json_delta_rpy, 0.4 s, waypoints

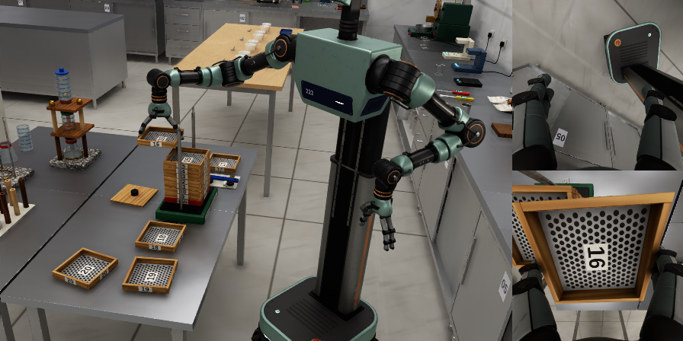R 439 -562 300, 0 -1 -100, 69 -73 1, 126, tips 0 -84 140, 12 81 142, -12 81 142. L 125 284 161, 0 0 -100, -27 -96 0, 126, tips 0 75 145, 12 -74 147, -12 -74 147. Base. Camera 1368 1035 1085, -60 -66 -45, -75 66 4

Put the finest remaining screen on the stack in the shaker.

{"right": {"position": {"x": -2.6, "y": -5.5, "z": -1.5}, "rotation": {"roll": 0.2, "pitch": -0.1, "yaw": 0.0}, "thumb": {"thumb_x": 0.0, "thumb_y": 30.6, "thumb_z": 9.9}, "index": {"index_x": 0.0, "index_y": -24.4, "index_z": 8.4}, "middle": {"middle_x": 0.0, "middle_y": -24.1, "middle_z": 7.9}}, "left": {"position": {"x": -2.3, "y": -4.6, "z": 1.9}, "rotation": {"roll": 0.3, "pitch": -0.1, "yaw": 0.0}}, "base": {"forward": -0.7, "left": -1.7, "turn_left": 0.0}}
